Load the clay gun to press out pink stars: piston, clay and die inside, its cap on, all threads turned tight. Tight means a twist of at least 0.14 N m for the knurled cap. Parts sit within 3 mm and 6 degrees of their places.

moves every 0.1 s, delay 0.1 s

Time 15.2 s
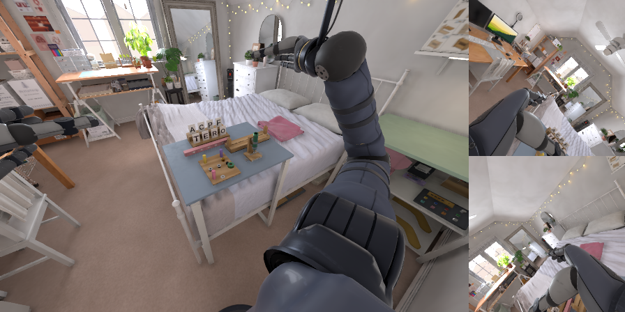C539 R518515378423516562562493579096t515488623i521606624m504606625r487607622l472604602e587575329 L434527298526511596596497474096t515512623i521394624m504394625r487393622l472396602e381565232

hold
Rm500498500
Ri498500500m500481499r500489501l500498501
Ri496500500m500456485r500458494l502476507
Ri495500500m502445462r502437467l506446496
Rm502460457r503450448l507439468
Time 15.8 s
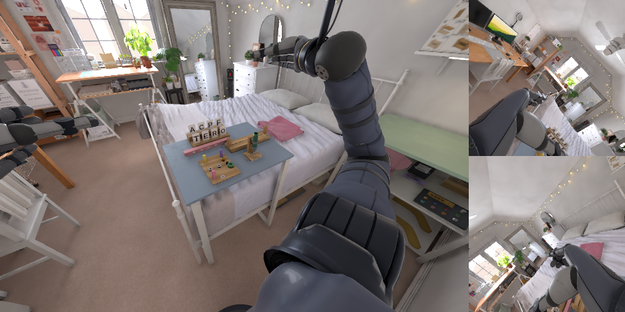C539 R518515378423516562562493578085t515488623i518605624m504571617r487576620l473588608e587575329 L434527298526511596596497474096t515512623i521394624m504394625r487393622l472396602e381565232

Ri498500500m502483470l505462455
Rl501489465
Rm500499494l500500486
Rt500501500i500499500m500500495r500501495l500502494
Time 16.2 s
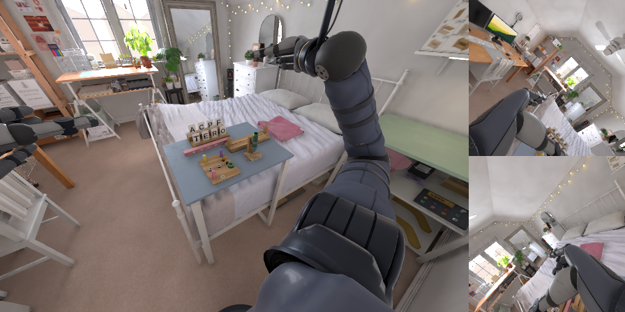C539 R518515378423516562562493578071t515488623i515605624m506544579r490539571l478538564e587575329 L434527298526511596596497474096t515512623i521394624m504394625r487393622l472396602e381565232

R498508503499499498500t500509501i500491501
R496522507497498496500t500513501i500488501
R494535512496497494500t500515501i500485501 L500500500
R492542515495497493500t500513500i500486500
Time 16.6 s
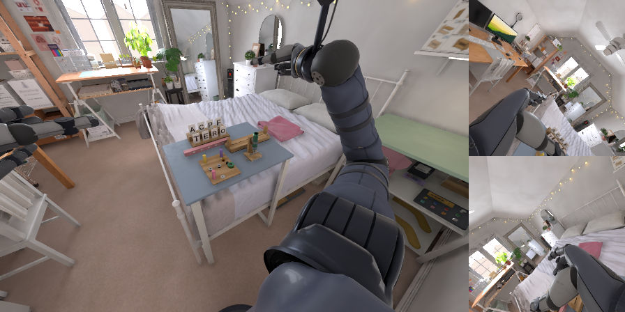C539 R517522380423521560560493580055t515498624i516594625m506544574r490540566l478539560e587577329 L434527298526511596596497474096t515512623i521394624m504394625r487393622l472396602e382565232

R492545516495496492500t500513500i500487500
R492546516495496491500t500514500i500488500e503519487
R491546516494496492500t500512500i500488500e505514487
R491546516494496492500t500510500i500493500e504511489
